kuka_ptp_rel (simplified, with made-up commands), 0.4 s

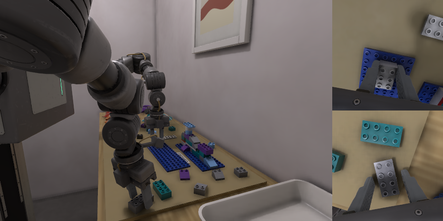R joints 104 38 -123 126 -54 -13 -53, 448 -226 36, 15 15 -98, 71 -70 0, 50. L joints 100 22 -115 104 -67 4 100, 502 167 40, 0 0 -100, 95 32 0, 31. Torso joints 657. Base. Camera 486 -653 361, 7 98 -20, 100 -7 -1

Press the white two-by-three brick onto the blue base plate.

R: PTP_REL {A1 -0.34, A2 0.06, A3 -0.08, A4 -0.38, A5 0.16, A6 -0.11, A7 -0.44}
R: GRIP(10.0)
L: PTP_REL {A1 -0.04, A2 -0.12, A3 -0.05, A4 -0.11, A5 -0.03, A6 -0.10, A7 0.04}
L: GRIP(49.5)
